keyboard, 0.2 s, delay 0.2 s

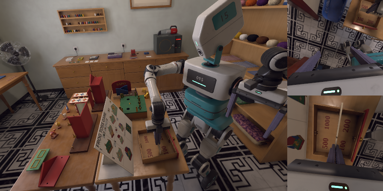R 53 679 548, 0 100 0, 98 0 18, 4. L 390 400 400, 0 100 0, -54 0 84, 128. Base. Camera 759, -2 53 85, 100 5 0

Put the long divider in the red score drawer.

R> a2 s1 i1 x4
